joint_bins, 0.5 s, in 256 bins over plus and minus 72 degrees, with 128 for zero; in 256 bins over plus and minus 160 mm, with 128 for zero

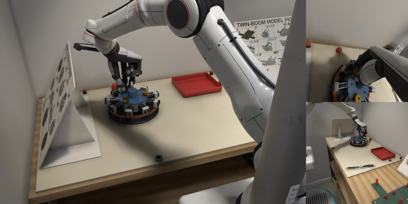R joints -26 42 73 -62 73 65, 747 197 100, -6 -7 -100, 75 -67 0, 12, tips 21 50 176, 35 82 178, 9 85 178, -14 58 85, -30 58 77. Torso joints 508. Base. Camera -248 370 628, 82 -24 -52, -29 -96 -2

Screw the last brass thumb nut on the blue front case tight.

127 154 83 114 187 131 0 128 129 127 128 128 128 128 128 127 128 130 125 128 129 126 128 128 128 128
